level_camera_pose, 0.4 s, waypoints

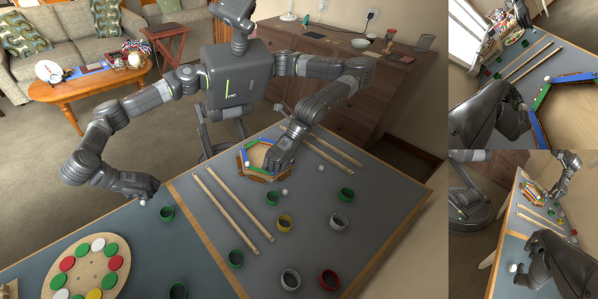R -275 593 393, 1 100 0, 96 -1 29, 17, tips 17 25 106, 17 70 108, 7 43 74, -10 41 66, -21 39 59. L 155 572 480, 1 100 0, 78 -1 63, 5, tips 17 -32 106, 18 -60 108, 7 -45 67, -10 -41 58, -22 -40 53. Base. Camera 637, -2 70 71, 100 3 0
R431648348501600500596499529017t500500500i500500500m500500500r500500500l500500500 L539643370501600500578499563005t500500500i500500500m500500500r500500500l500500500 B500500500

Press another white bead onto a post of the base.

R428650347500600500595500533017t500500499 L539643370501600500578499563002t500499499i501505498r500499499
